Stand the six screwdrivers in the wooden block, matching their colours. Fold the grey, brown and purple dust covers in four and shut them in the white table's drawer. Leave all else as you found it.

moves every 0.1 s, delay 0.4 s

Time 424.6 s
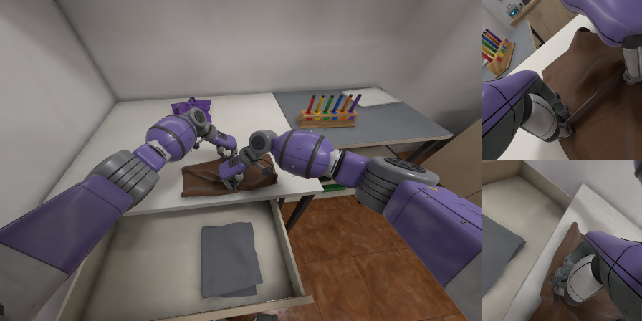C548 R493625332500600499401500488000t514538623i522547625m504547624r487547622e573563294 L488625367500600504401501488002t515465626i524448626m507448626r490460566e445563297 E500549

Lr500500497
Lm497523484
Lr500500497
Lr500500497
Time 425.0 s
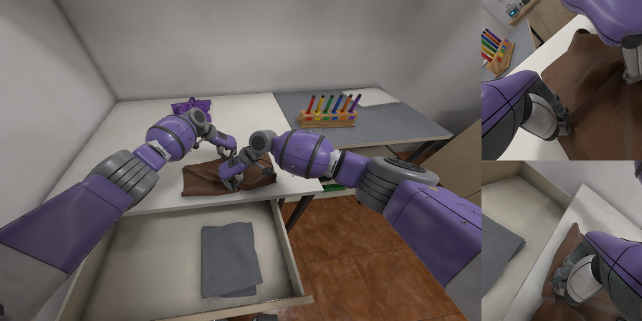C548 R493625332500600499401500488000t514538623i522547625m504547624r487547622e573563294 L488625367500600504401500488000t515463625i523451625m507449626r490460563e445563297 E500549

Lt507452471i492523488m497524484
Lr500499497
R500500501 L499503499i492523487
R500493501 L499496499t507451470m497525483
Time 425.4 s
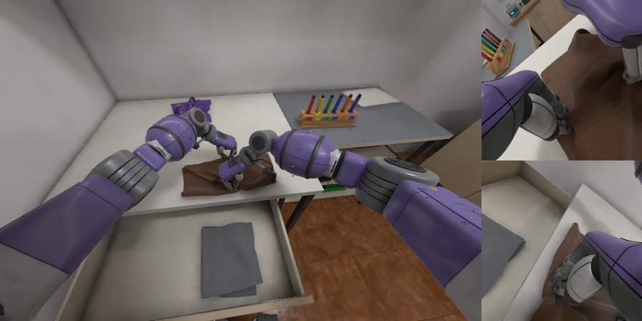C548 R493625332500600499401500488000t514538623i522547625m504547624r487547622e573563294 L488625367500600504401500488000t515463625i524451625m506449626r490460560e445563297 E500549

R500486502501500499500 L498489499r500499499
R500482502 L499482499
R499482502 L500481499r499498499
R499483502 L501482499
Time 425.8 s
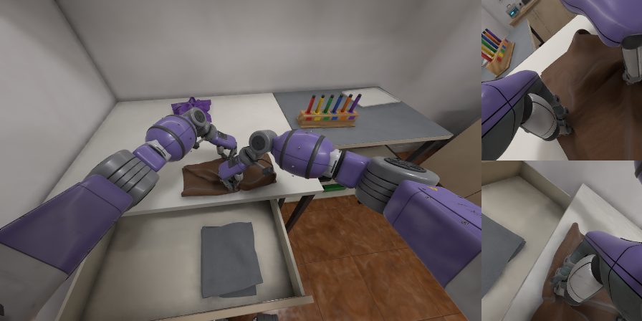C548 R493625332500600499401500488000t514538623i522547625m504547624r487547622e573563294 L488625367500600504401500488000t515464625i524452625m506449626r490459557e444564297 E500549

R500485502 L500484499
R500490501 L500489499
L500496500500500500500
L500500500
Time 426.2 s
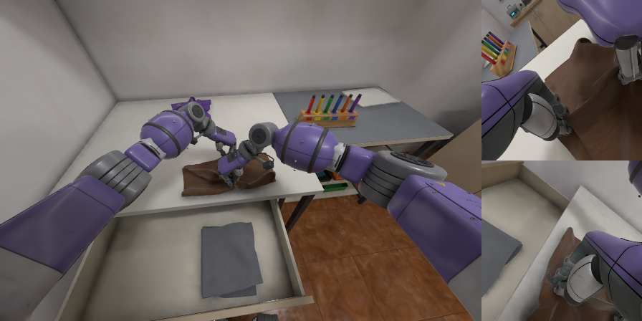C548 R493617333501600500401501488000t514538623i522547625m504547624r487547622e575559295 L488618367500600504401500488000t515464625i524451625m506450626r490457556e441563296 E500549

hold
R500499500 L500499500
R500493500 L500493500
R500486500 L501486500
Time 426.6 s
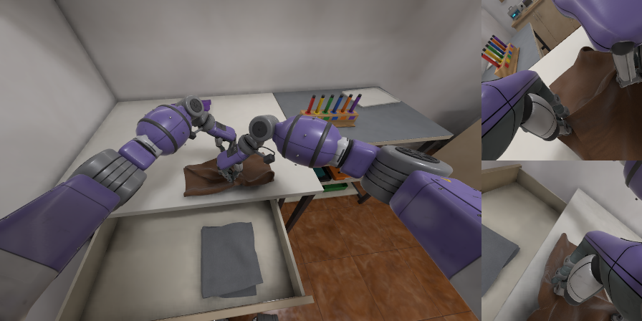C548 R493613333501600500401501488000t514538623i522547625m504547624r487547622e575558296 L488614366499600504401500488000t515464625i524451625m506450626r489457555e439562296 E500549

R500480500500499500500e504488504 L501479500
R500476499e504486504 L500475500
R500473500500500500500e504486503 L499473500
R500473500 L500473500
R500473500 L501472500
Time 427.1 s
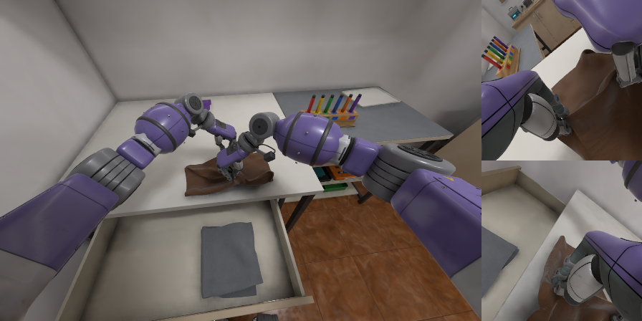C548 R493609333500600500401501488000t514538623i522547625m504547624r487547622e576555297 L488610366499600504401500488000t515464625i524451625m506450626r489457555e438561297 E500549

R499473500 L500472499
R500473500 L500472499
R500472500 L500472500
R500473500 L501473500
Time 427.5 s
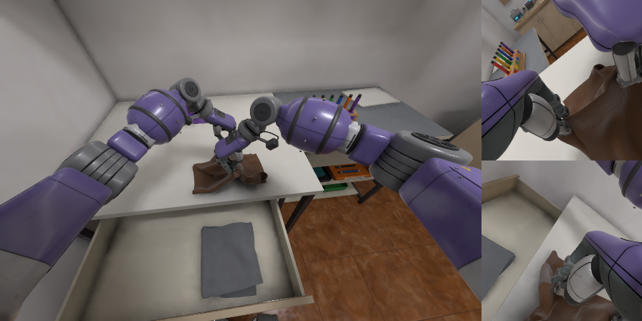C548 R493598333500600500401500488000t514538623i522547625m504547624r487547622e577549298 L488598367499600504401500488000t515464625i524451625m506450626r489457555e436557298 E500549

R499473500 L500473500
R499473500e500484503 L500472500
R500473500e500484503 L500473500
R500477500e500488502 L501477500
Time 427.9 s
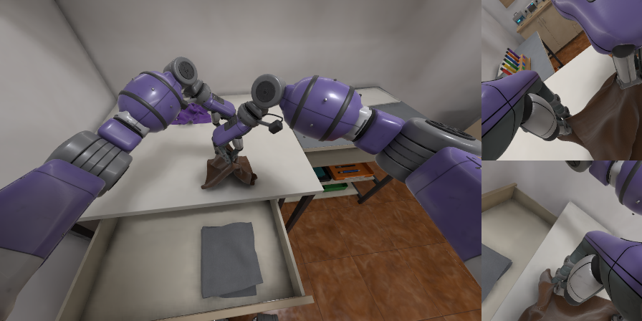C548 R493586333500600500401500488000t514538623i522547625m504547624r487547622e577544299 L488586366500600504401500488000t515464625i524451625m506450626r489457555e435552300 E500549

R500480500e499490502 L501480500
R500485500e499492501 L500485500
R499490500 L500489500
R499495500 L500494500
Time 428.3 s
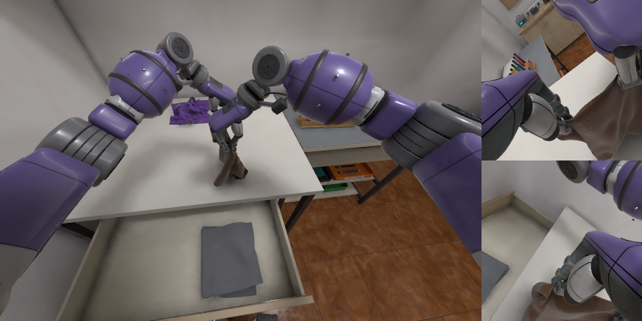C548 R493574333500600500401500488000t514538623i522547625m504547624r487547622e577538301 L488574366499600504401500488000t515464625i524451625m506450626r489457555e435546302 E500549

R500498500
hold
hold
hold
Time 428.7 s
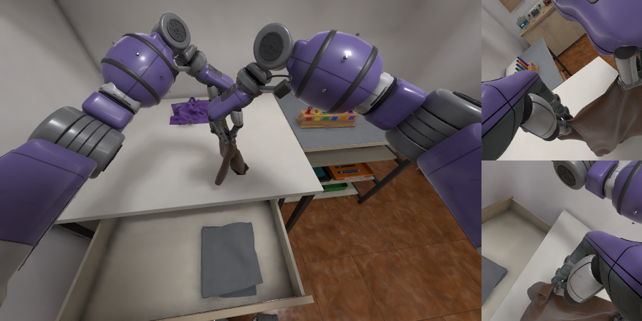C548 R492568333500600500401500488000t514538623i522547625m504547624r487547622e577536301 L489568366500600504401500488000t515464625i524451625m506450626r489457555e436544302 E500549

hold
hold
hold
hold
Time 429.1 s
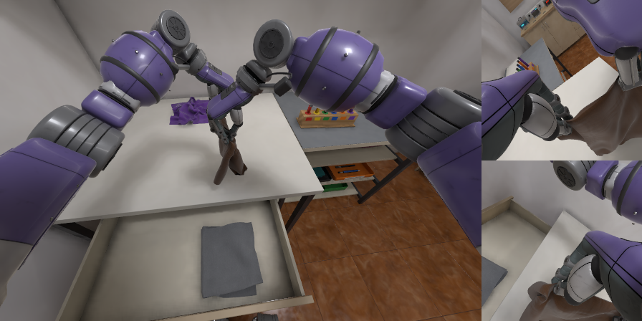C548 R492568333500600500401500488000t514538623i522547625m504547624r487547622e577535301 L489568366500600504401500488000t515464625i524451625m506450626r489457555e436544302 E500549

hold
hold
hold
hold
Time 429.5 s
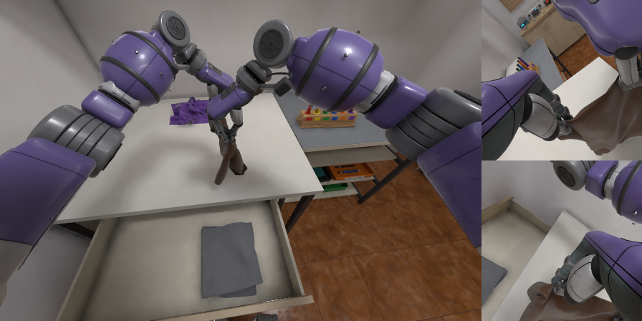C548 R492568333500600500401501488000t514538623i522547625m504547624r487547622e577535301 L489568366499600504401500488000t515464625i524451625m506450626r489457555e436544302 E500549

hold
hold
hold
hold
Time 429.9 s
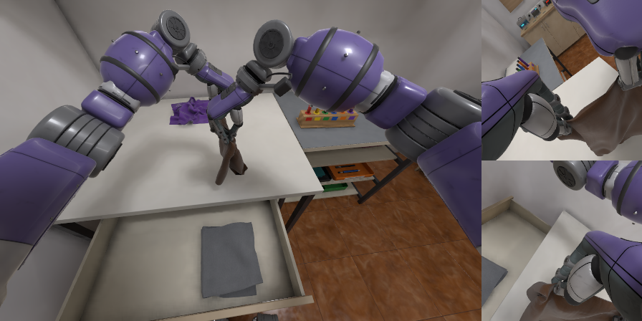C548 R492568333501600500401501488000t514538623i522547625m504547624r487547622e577535301 L488568366499600504401500488000t515464625i524451625m506450626r489457555e436544302 E500549

hold
hold
hold
hold
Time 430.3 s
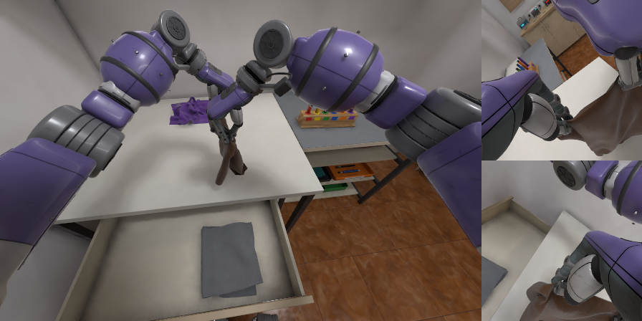C548 R492568333501600500401501488000t514538623i522547625m504547624r487547622e577535301 L488568366499600504401500488000t515464625i524451625m506450626r489457555e436544302 E500549

hold
B499501500
B493505500
B485511499
B476517499
B468523498
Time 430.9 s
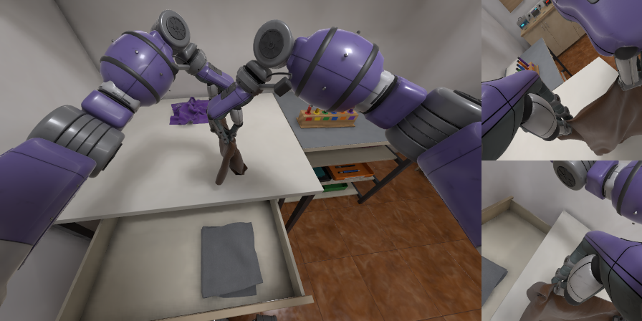C548 R492568333500600500401500488000t514538623i522547625m504547624r487547622e576535301 L488568366499600504401500488000t515464625i524451625m506450626r489457555e435544302 E500549

B461528498
B457530498
B454533498
B452535497
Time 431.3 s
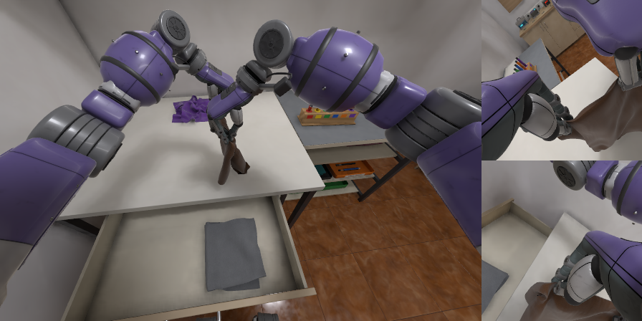C549 R492568333500600500401500488000t514538623i522547625m504547624r487547622e575535298 L488568366499600504401500488000t515464625i524451625m506450626r489457555e434544300 E500549

B452535497
B455532498
B459529498
B464526498
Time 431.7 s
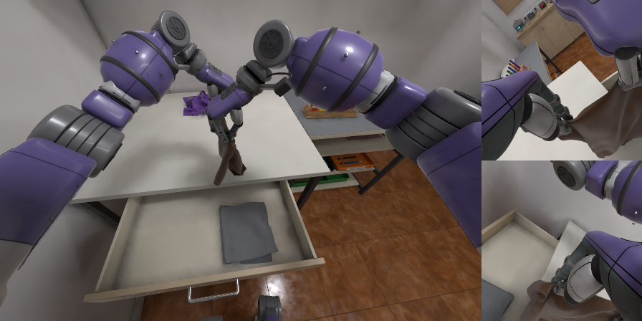C548 R492568333500600500401500488000t514538623i522547625m504547624r487547622e574535298 L488568366499600504401500488000t515464625i524451625m506450626r489457555e433544299 E500549

B470522498
B478516499
B487509500
hold
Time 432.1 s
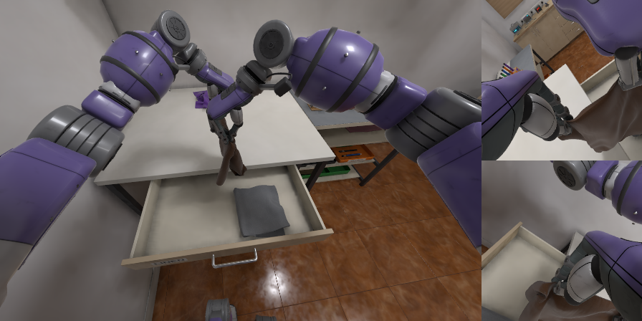C548 R492568333501600500401501488000t514538623i522547625m504547624r487547622e575536300 L489568366500600504401500488000t515464625i524451625m506450626r489457555e434544301 E500549

hold
hold
hold
hold
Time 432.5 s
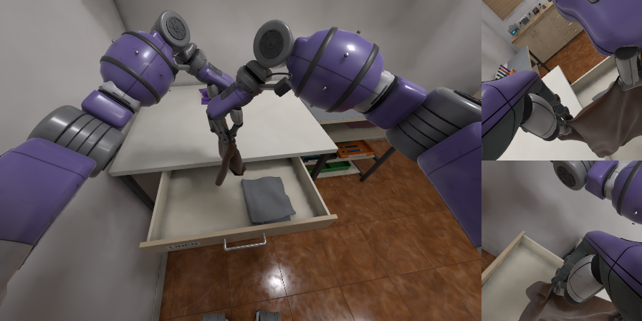C548 R492568333501600500401501488000t514538623i522547625m504547624r487547622e577536302 L489568366500600504401500488000t515464625i524451625m506450626r489457555e436544303 E500549

hold
hold
hold
hold
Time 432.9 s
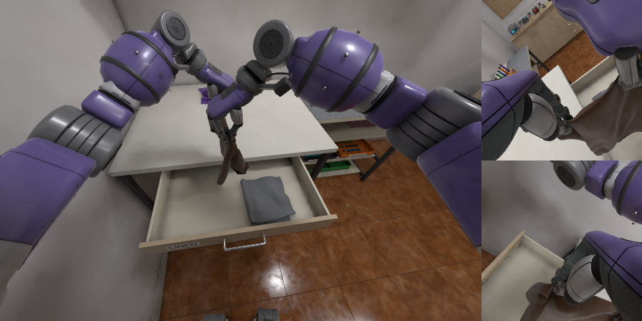C548 R492568333501600500401501488000t514538623i522547625m504547624r487547622e577535301 L489568366499600504401500488000t515464625i524451625m506450626r489457555e436544302 E500549

hold
hold
hold
hold
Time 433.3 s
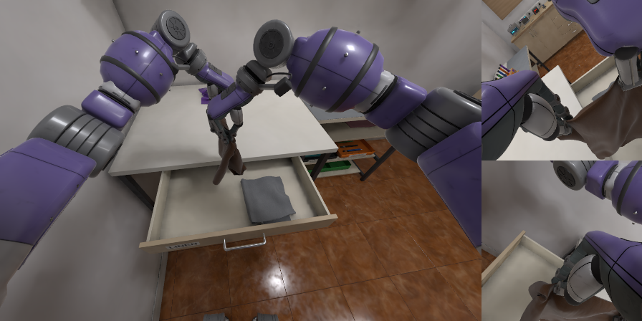C548 R492568333500600500401501488000t514538623i522547625m504547624r487547622e577535301 L489568366499600504401500488000t515464625i524451625m506450626r489457555e436544302 E500549

hold
hold
hold
hold
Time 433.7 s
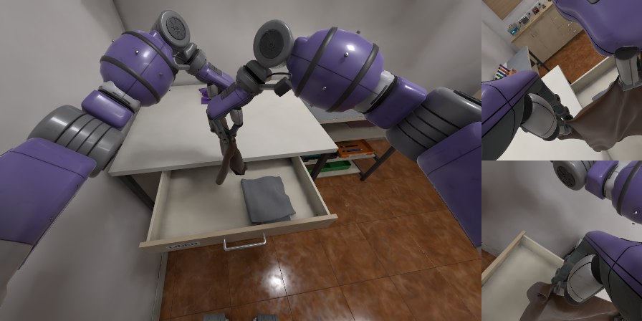C548 R492568333500600500401501488000t514538623i522547625m504547624r487547622e577535301 L489568366499600504401500488000t515464625i524451625m506450626r489457555e436544302 E500549

hold
hold
hold
hold
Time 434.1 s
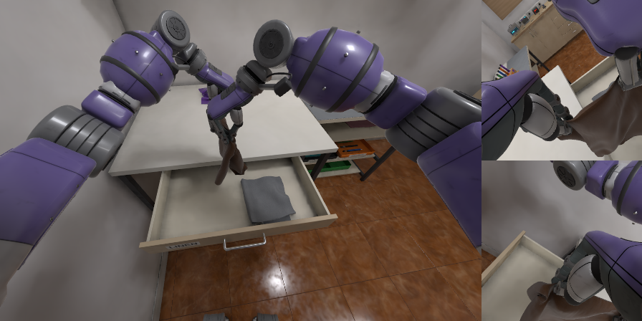C548 R492568333501600500401501488000t514538623i522547625m504547624r487547622e577535301 L488568366499600504401500488000t515464625i524451625m506450626r489457555e436544302 E500549

hold
hold
hold
hold
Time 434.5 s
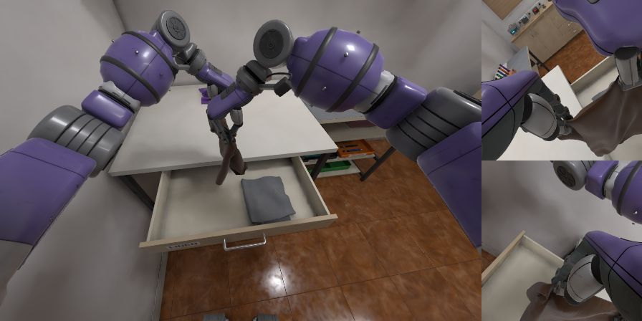C548 R492568333501600500401501488000t514538623i522547625m504547624r487547622e577535301 L488568366499600504401500488000t515464625i524451625m506450626r489457555e436544302 E500549

hold
hold
hold
hold
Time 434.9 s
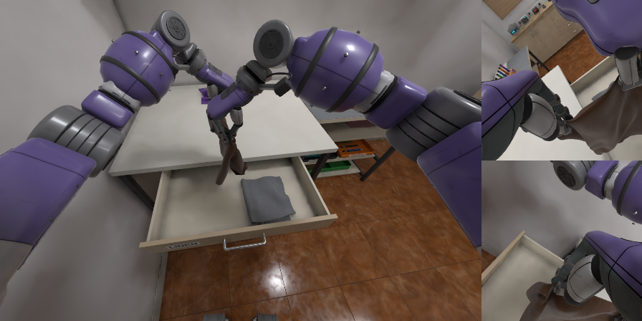C548 R492568333501600500401501488000t514538623i522547625m504547624r487547622e577535301 L488568366499600504401500488000t515464625i524451625m506450626r489457555e436544302 E500549

R506505497 L505505497
R512510494 L511510493
R517514490 L517515490500499500500
R520516489500499500500 L520516489
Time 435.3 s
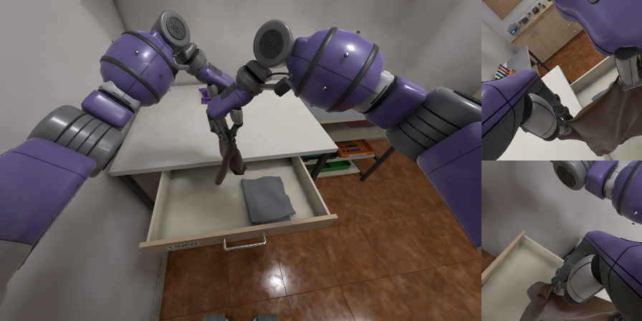C548 R492568333501600500401501488000t514538623i522547625m504547624r487547622e577535301 L489568366499600504401500488000t515464625i524451625m506450626r489457555e436544302 E500549

R521519488 L521519487
R521519488 L520519487500499500500
R520520489500499500500 L519521489
R518522490 L517523490
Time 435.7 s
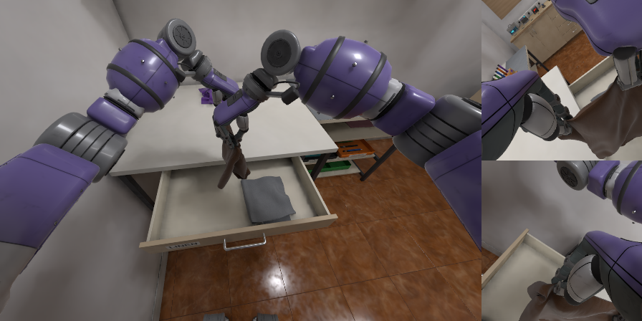C548 R498573330501600500401501488000t514538623i522547625m504547624r487547622e584539298 L494573363499600504401500487000t515464625i524451625m506450626r489457555e436549301 E500549

R514526492 L513526492
R509527494e510509490 L509527494
R506528495 L506528494
R503529495 L502528495500500499500
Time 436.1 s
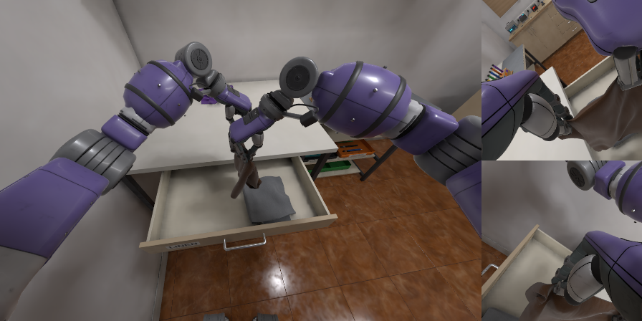C548 R507581325500600500401500486000t514538623i522547625m504547624r487547622e592544292 L502582358499600504401500486000t515464625i524451625m506450626r489457555e438556299 E500549

R494527494 L492526495
R484522495500500499500 L483522495500500499500
R478520495500500498500 L478520495500500498500
R476518496 L476519496
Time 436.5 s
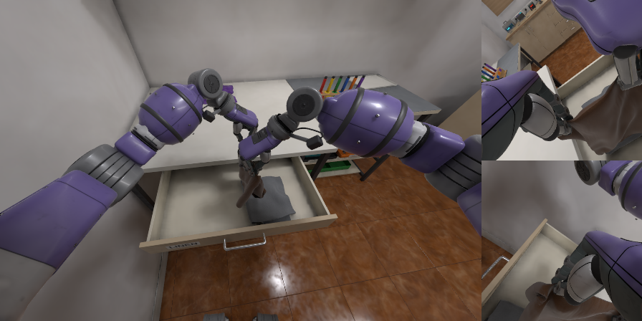C548 R511594322500600500401500486000t514538623i522547625m504547624r487547622e595550288 L506594355499600504401500486000t515464625i524451625m506450626r489457555e438563296 E500549

R475518495501500498500 L475518496500500499500
R475517495 L475516496501500498500
R475517496500500499500m501486492e479506509 L475517495
R476518496500500498500 L475518495500500498500
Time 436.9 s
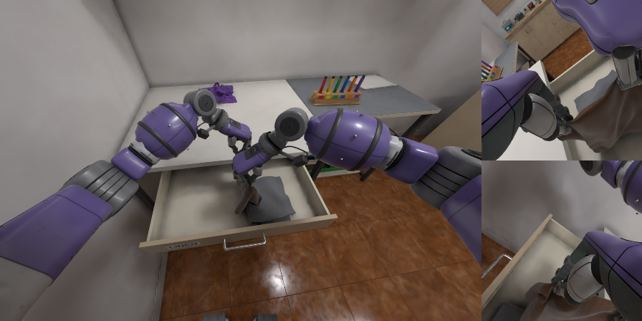C548 R504604320502600500401502486000t514538623i522547625m504547624r487547622e589555290 L499604353502600504401502486000t515464625i524451625m506450626r489457555e432568291 E500549

R477518496501500498500 L477519496500500498500
R477520496501500498500 L478521496500500498500
R479522496500500498500 L479522497500500498500
R479522497501500498500m501486492 L479522497500500498500
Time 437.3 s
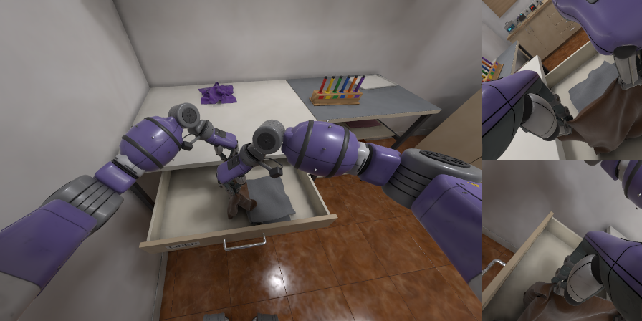C548 R493611318505600500401505486000t514538623i522547625m504547625r487547622e580557294 L488611351504600505401505486000t515464625i524451625m506450626r489457555e424572285 E500549

R479522497501500498500 L479522496500500498500e490504490
R479522496501500498500 L479522496500500497500
R478521496501500498500 L478521497
R478520496501500498500 L478520496501500498500
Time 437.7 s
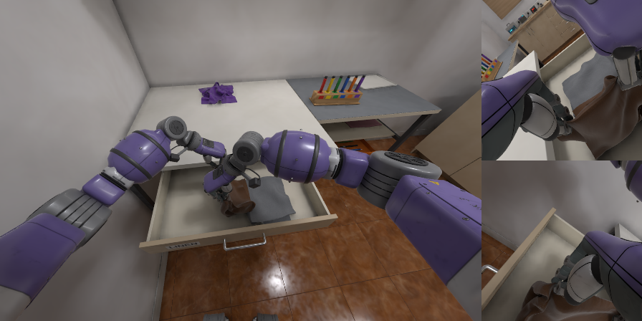C548 R483620316508600501401508486000t514538623i522547625m505547625r487547622e569562295 L478620350507600505401508486000t515464625i524451625m506450626r489457555e420575280 E500549

R477520496500500497500 L477520496501500497500
R476519496500500497500 L476519496500500497500
R476518496501500497500 L476518496500500497500
R476518495501500497500 L476518496501500497500
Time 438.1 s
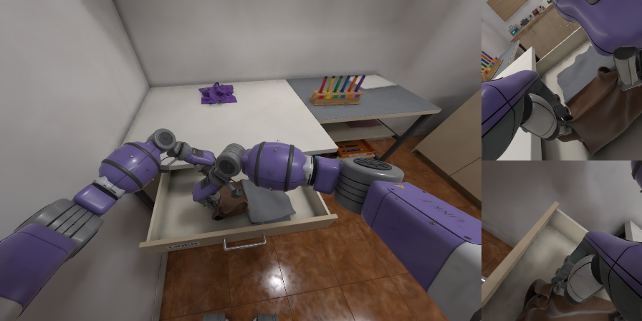C548 R474630315512599502402512486000t514538623i522547625m504547625r487547622e558567295 L469630348511599505402512486000t515464625i524451625m506450626r489457555e417577276 E500549

R475518495501500497500 L476518496501500498500
R475517496501500498500e468502493 L476517496500500498500
R478514496501500499500 L478514496500500498500
R481510497501500499500 L481511497500500499500
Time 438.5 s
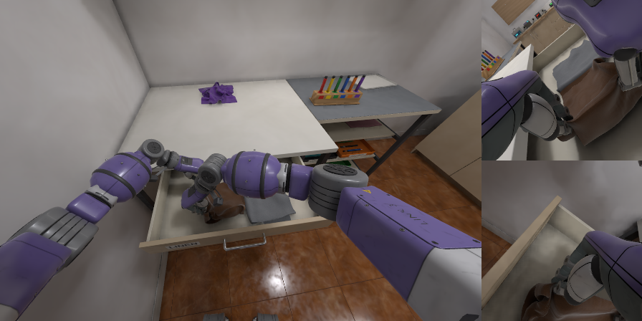C548 R463638313516599502402517486000t514538623i522547625m504547625r487547622e544570293 L459638346516599506402516486000t515464625i524451625m506450626r489457555e416579273 E500549

R486508497 L486508497500500499500
R490505498500500499500 L490505498
R495503499 L495503499
hold
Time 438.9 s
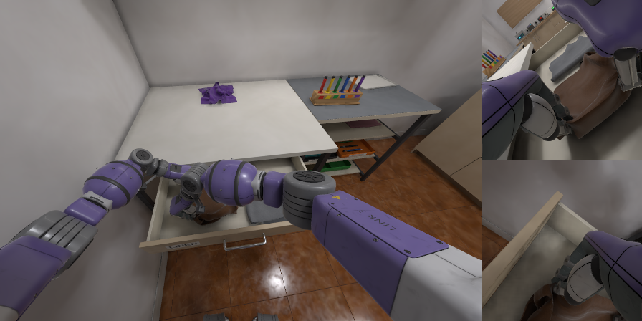C548 R453645311520598503403520486000t514538623i522547625m504547625r487547622e531571290 L449645344519598507403520487000t515464625i524451625m506450626r489457555e416579273 E500549

R500500501
hold
hold
L499500500
